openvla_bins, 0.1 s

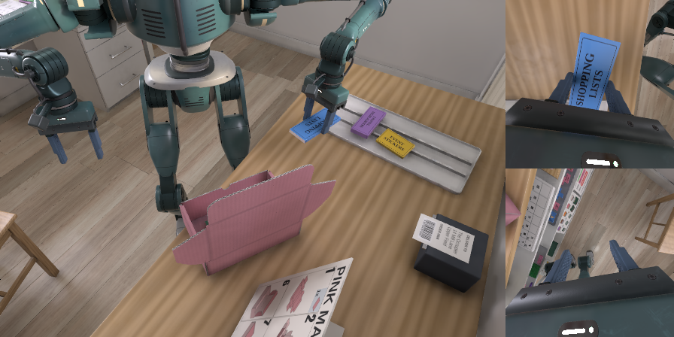R -394 -31 808, 4 80 60, -98 14 -12, 70. L 170 -123 947, -10 72 68, -64 -58 51, 57. Base. Camera 744, 0 -66 -75

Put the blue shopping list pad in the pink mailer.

128 128 128 128 128 128 162 116 139 118 129 130 130 104 128 128 128
